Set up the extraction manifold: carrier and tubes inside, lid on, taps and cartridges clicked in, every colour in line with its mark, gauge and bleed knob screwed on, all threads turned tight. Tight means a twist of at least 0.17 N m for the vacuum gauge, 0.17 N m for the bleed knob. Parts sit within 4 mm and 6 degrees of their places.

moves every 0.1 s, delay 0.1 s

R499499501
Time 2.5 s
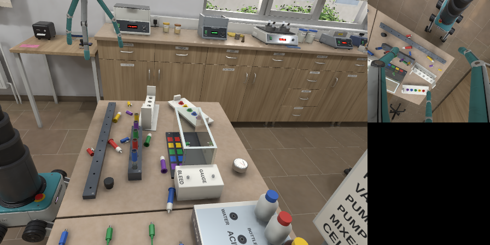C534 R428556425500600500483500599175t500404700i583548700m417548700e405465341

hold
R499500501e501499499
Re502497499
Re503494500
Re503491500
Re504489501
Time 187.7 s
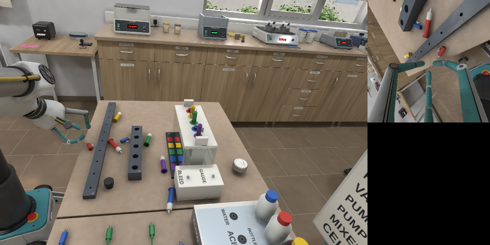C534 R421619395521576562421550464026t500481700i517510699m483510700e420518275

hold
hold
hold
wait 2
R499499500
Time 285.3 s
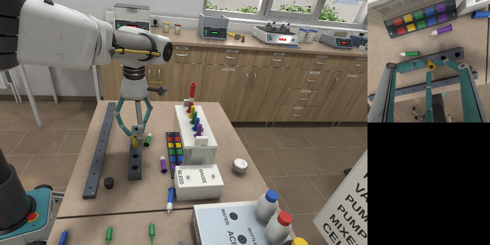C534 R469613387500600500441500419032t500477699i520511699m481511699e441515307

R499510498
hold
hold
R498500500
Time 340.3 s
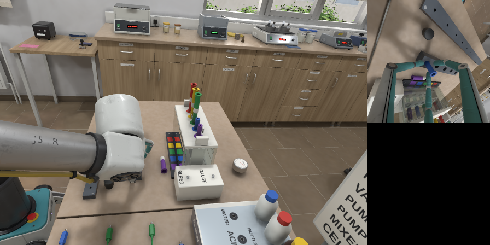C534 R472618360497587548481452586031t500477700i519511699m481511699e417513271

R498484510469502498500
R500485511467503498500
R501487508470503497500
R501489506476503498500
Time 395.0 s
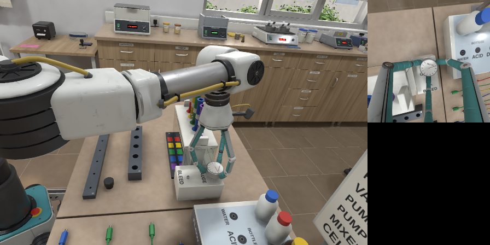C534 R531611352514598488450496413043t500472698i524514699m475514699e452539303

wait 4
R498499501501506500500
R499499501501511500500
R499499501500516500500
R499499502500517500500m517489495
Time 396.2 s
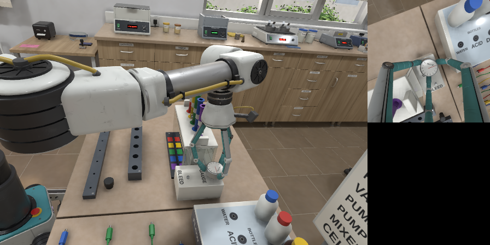C534 R530611352510598485429496430044t500472698i525513699m476514699e454539306

Rt500499500i501501500m499501500
Rt500498500i501501500m498501500
Rt500498500i501501500
hold
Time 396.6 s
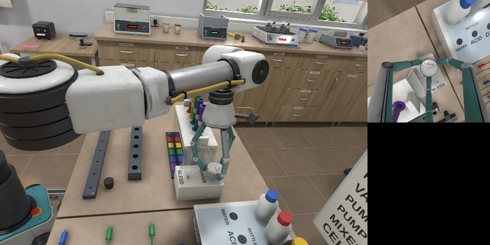C534 R531611353509598485426496433050t500469698i528515699m473516699e454539307

Rt500500499m499500500
R498498500501499500500t500501500
R499498498506497502500t500499501i501501500m498501500
R500498496513494505500t500498501
R501498494518491506500i501501500
R501498493520490507500
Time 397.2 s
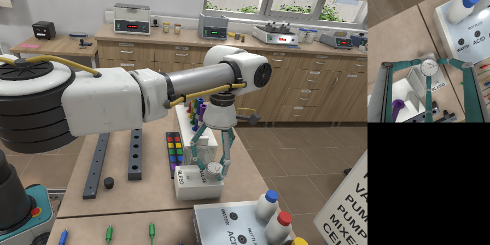C534 R531611353506600493429500429052t500468699i529516699m472517699e452540304

R501498495521490506500t500499500
R500498495520487505500i500501500
R500498497515470501500t500499501m499500501
R499498498509455495500
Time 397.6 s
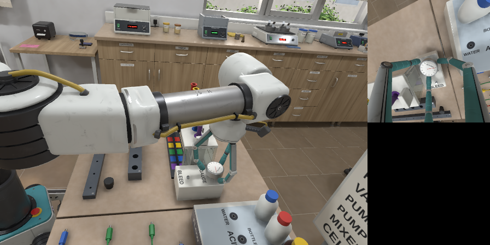C534 R531611352498599517439512421054t500467699i529517699m471517699e450542301

R499498500504461493500
R498499500502476495500
R498498500
hold
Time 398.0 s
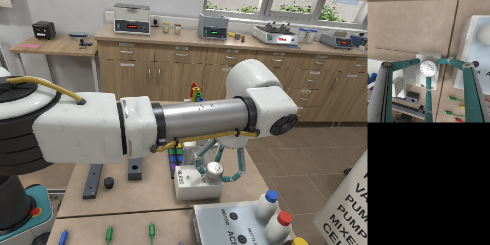C534 R531611352497598521475520405055t500466700i529517699m470517700e450543300

hold
hold
R498498500499510502500t500505500i496498500m505498500
R498498500499521504500t500505499i495497499m506497499
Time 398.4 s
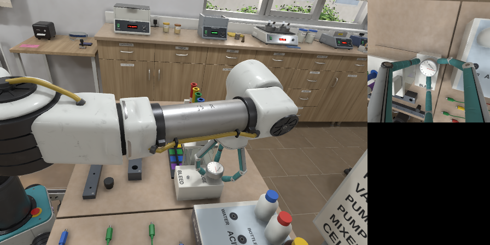C534 R531611352497598522476520405054t500466700i529517699m471517700e450543300

R498498501498539508500t500502500i499499500m502499500
R498499501498553511500t500503499i498499499m503498499
R498499501498562513500t500509498i490495498m510493497e502499503
R498499500498566514500t500515496i481491495m518489494
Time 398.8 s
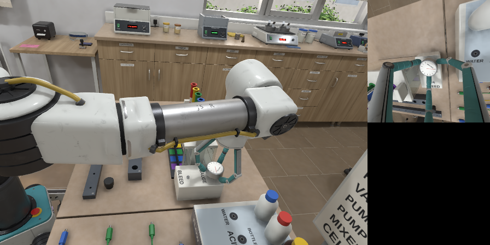C534 R531611352497598521435514425047t500471699i527515699m474515699e450543300

R498498500497568514500t500516496i477489494m520487494
R498498500497563513500t500511498i484492496m514491496
R498498500499537508500t500503500i495498499m505497499
R498498500500505501500t500499500i501501500m499500499
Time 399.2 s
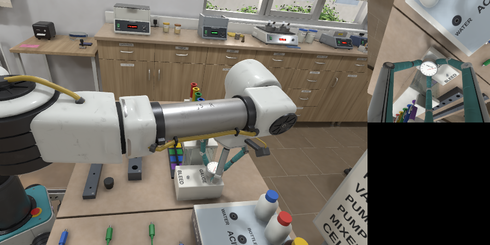C534 R531611352498598520401500489044t500473698i526514699m476515699e450542300

R498498500501473495500t500498500i502502500m498500499
R498498500502451490500t500498500i502502500m498501500
R498498501502439488500t500498500i502501500m499501500
R498498500502434486500t500498500m499501500
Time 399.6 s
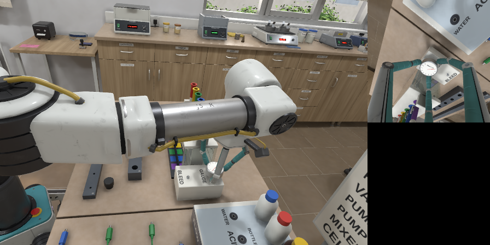C534 R531611352497598521408506460050t500470699i528516699m473516699e450543300

R498498501502432486500t500498500m499501500e502499504
R498498500502437487500t500501501i498499501m502498501
R498498500502463492500t500503501i496498501
R498498500501495499500i496498500m503498500
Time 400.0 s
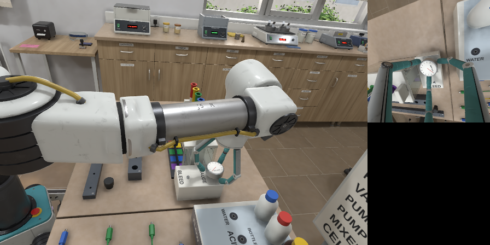C534 R531611352497598521461518410050t500469699i528516700m473516700e450542300

R498498500499527505500t500504499i494497498m506496498
R498498500498549510500t500501499i498499499m501499499
R498498501498561513500t500501500i498499500
R498498500498566514500i497500500m500499500
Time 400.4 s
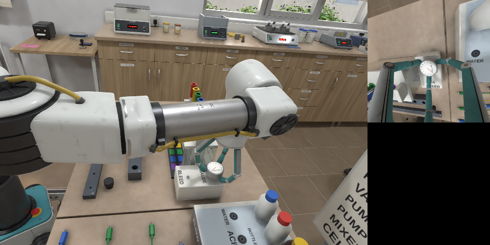C534 R531611352497598521435514425047t500471699i527514699m475515699e450542300

R498498500498568514500t500504499i494498499m505497499
R498499501497563513500t500505499i493498499m506496499
R498498501498537508500t500501500i498499500m502499500
R498498501500505501500t500499500i501501500m499500500
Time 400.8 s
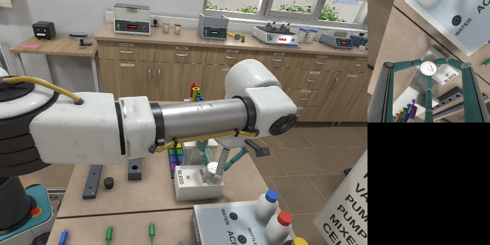C534 R531611352497598521401500489046t500471699i527514700m475515700e450542300

R498498500501473494500t500498500i502501500m498501500
R498498500502451490500t500497500i502502500m497501500e501499503
R498499500502439487500t500497500i503501500m497502500
R499499500502434486500t500497500i501501500
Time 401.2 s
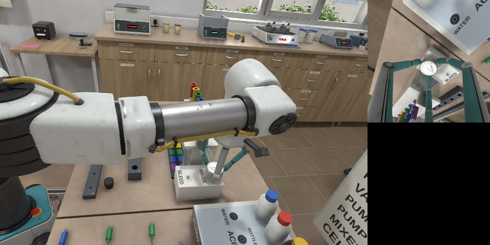C534 R531611352497598521408506460052t500468699i529515700m473516700e450542300

R499498500502433486500i500501500
R499498500502437487500t500503500i496500500m503498500
R498498501502463492500t500502499i496499499m503498499
R498498501501495499500t500508499i490495498m510494498
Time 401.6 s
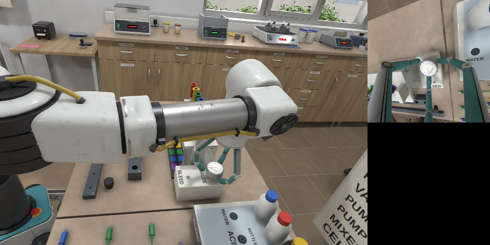C534 R531611352497598521461518410052t500468699i528516700m472516700e450542301

R498498500499528506500t500500501i499499500m501499500
R498498500498549510500t500505499i492495498m508495498
R498498501497561513500t500511497i484492496m515490496
R498498501498566513500t500515496i480490494m519488494
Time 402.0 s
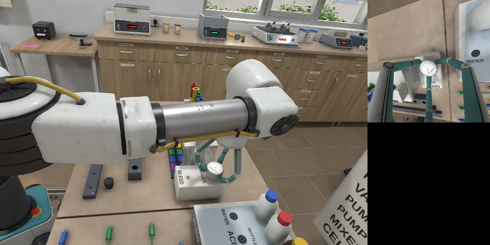C534 R531611352497598521435514425046t500471699i526514699m475515699e450543300

R498498501498568514500t500512497i481491495m517489494e501498502
R498498500498563513500t500508498i486493496m513492496
R498498500499537508500t500502500i495498499m504497499
R498498500500505502500t500499500i500501500m499500500
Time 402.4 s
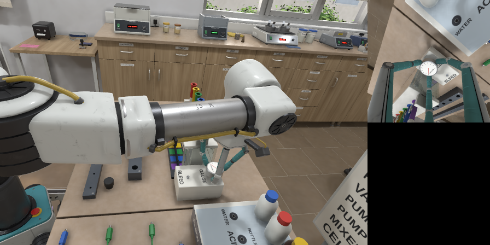C534 R531611352498598521401500489044t500472698i526513699m476516699e450542300

R498498500501472495500t500498500i501501500m498500500
R498498501502451490500t500498500i501501500
R498498501502439487500t500498500i502501500m498501500
R498498500502434486500t500498500
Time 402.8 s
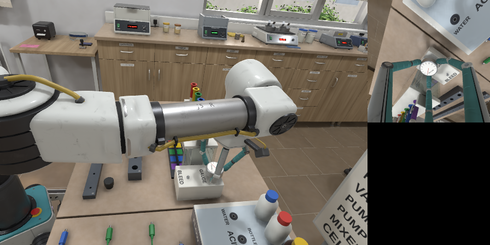C534 R531611352497598521409506460049t500469698i528515699m474516700e450542300

R498498500502433486500i501500500
R498499500502436487500m498501500
R499498500502454490500t500499501i500501500
hold
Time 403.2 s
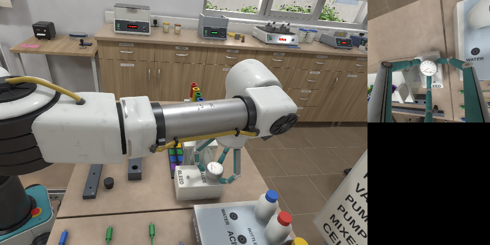C534 R531611352497598521461518409053t500468698i529515699m472517700e450543301

R498498500501490498500t500499501m499500500
hold
hold
hold
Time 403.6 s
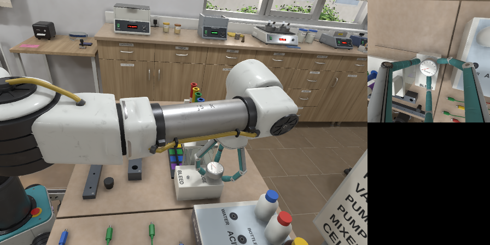C534 R531611352496598521476520405054t500466700i529516699m471517700e450543300

hold
R499499501499510501500t500505500i496498500m504497500
R499499501499521504500t500505499i494497499m506496499
R498498500498538508500t500502500i499500500m501499500e502498503
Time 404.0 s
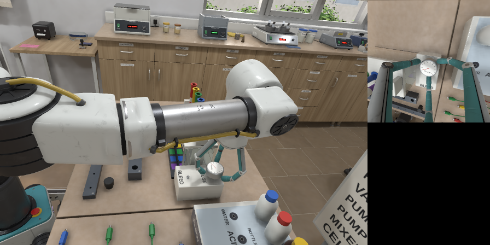C534 R531611352497598521466519408048t500470699i527515699m474515699e450543300

R498498500498553511500t500502500i497499500m503498500
R498498500498562513500t500508498i490495498m510494497
R498498500498566514500t500515496i481490495m518489495
R498498500498568514500t500515496i479490494m518489494
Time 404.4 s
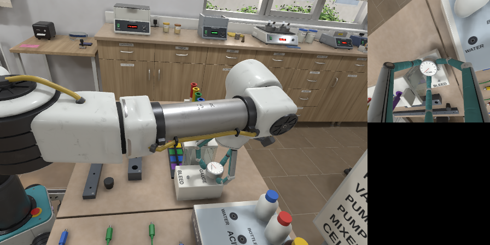C534 R531611352497598521416509447044t500472699i526514699m476515699e450542300

R498498500497563513500t500509498i486493497m512492497
R497498500498537508500t500502500i495498499m504497499
R497498501500505501500t500498501i501501500m499500500
R498498501501473495500t500498500i501501500m499500499
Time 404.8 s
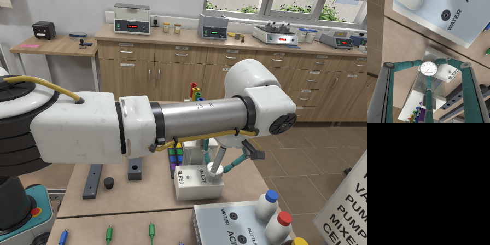C534 R531611352498598520400499493046t500471699i527514699m475516700e450542300

R498498500502451490500t500498500i502502500m498501500
R498498500502439487500t500498500i502501500m498501500e502499503
R498498500502434486500t500498500i502501500m498501500
R498498500503432486500t500498500i501501500
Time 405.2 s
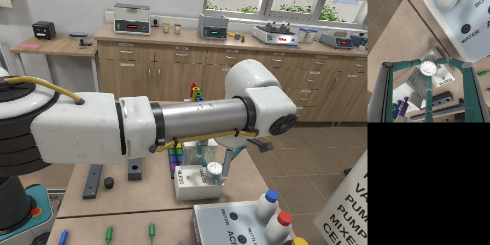C534 R531611352497598521423511437052t500469699i529516699m472517699e450542300

R499498501502437487500t500502500i497499500m502498500
R499499501501463492500t500502500
R498498500500495499500t500507499i490495498m510494498
R498498500499527506500t500501500i499500500m502499500
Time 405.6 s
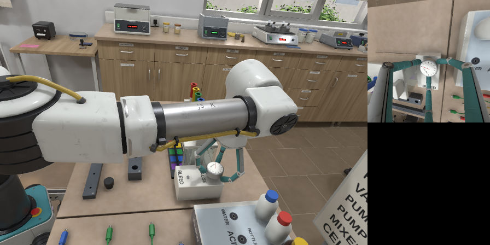C534 R531611352497598521464518409047t500470699i527515699m474515699e450542300

R498498500499549510500t500505499i493496498m507496498
R498498500498562512500t500511497i485493496m514491496
R498498500498566513500t500515496i479490494m519487494
R498498500498568514500i480491495
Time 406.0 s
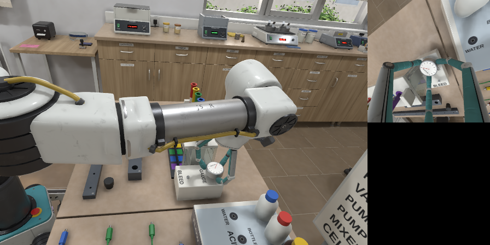C534 R531611352498598521416509447044t500472698i526514699m476515699e450543300

R498498501498563514500t500509498i486494497m513491496
R498498501499537508500t500503500i495498499m504497499
R498498501500505502500t500499500i501500500m500500499e503498505
R498498501501472495500t500498501i501501500m499500500
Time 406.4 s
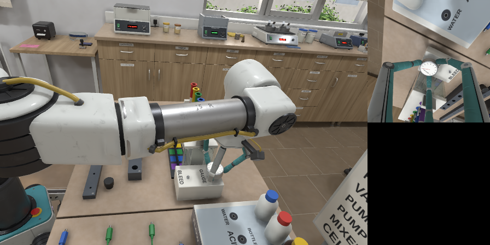C534 R531611352498598521400499493046t500472698i527514699m475515700e450542300

R498498500502451490500t500498500i501501500m498501500
R498498500502439487500t500498500i502501500
R498498500502434486500m499501500
R498498500502433486500m498501500
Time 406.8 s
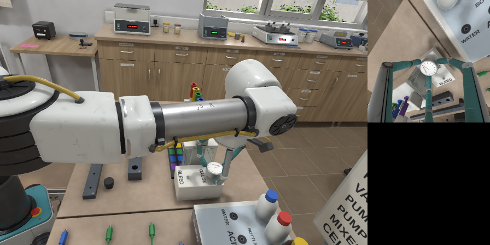C534 R531611352497598521424512437051t500469699i529516699m473516700e450542300

R499498500502437487500t500501501i498500501m502498500
R499498500501463492500t500501500i497499500m504497499
R498498500500495499500t500506499i490495498m511493497
R498499500499527506500t500500501i499500500m501499500
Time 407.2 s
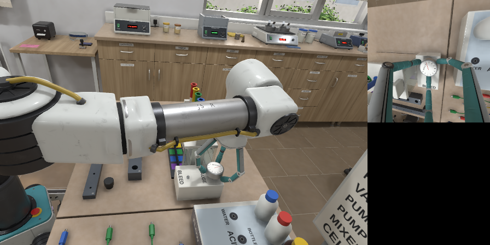C534 R531611352497598521465518408048t500470699i527515699m474515700e450543300

R498499500499549510500t500506499i492496498m509495498
R498498501498561512500t500512497i484492496m516490496
R498498501498566513500t500515495i480490494m519487493e502498502
R498498501498568514500t500512497i483492496m516489495
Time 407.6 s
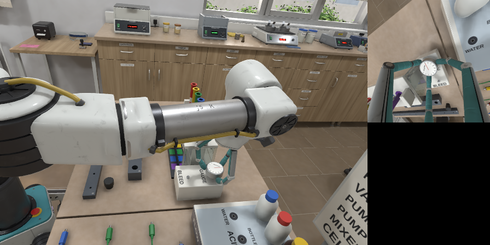C534 R531611352497598521416509447044t500472698i526514699m476515699e450543300

R498498500498563513500t500507498i488495497m511492496
R498497500499537508500t500502500i496498499m504497499
R498498500500505502500t500499501i501500500m499500500
R498497500501473495500t500498501i501501500
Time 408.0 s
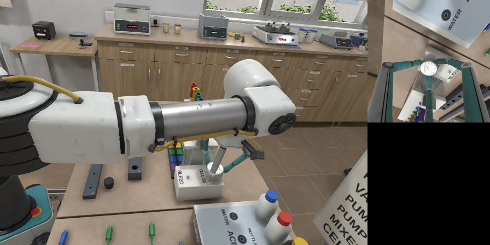C534 R531611352498598521400499493046t500471699i527514699m475516700e450542300

R498498500502451490500t500498500i501501500m498501500
R498498501502439487500t500498500i502501500
R498499501502434486500t500498500m498502500
R498499500502433486500t500499500
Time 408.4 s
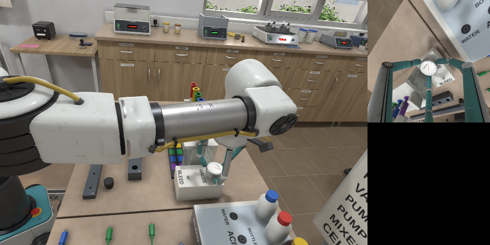C534 R531611352497598521424512437051t500469699i529516699m473517700e450543300

R499498500502436487500t500499500i500501500m498501500
R499498500502454490500t500499500i500501500e503499504
hold
R498498500501490498500t500499501
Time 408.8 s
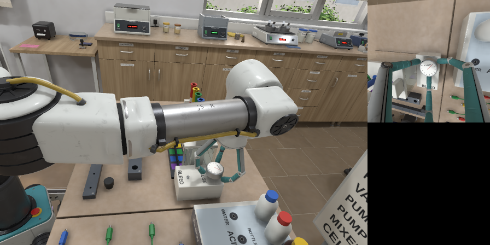C534 R531611352497598521472520406053t500467699i529516699m472518700e450542300

R498498500500497499500m499499500
Rt500499500
hold
R498498500500505501500t500505500i496498501m504498500
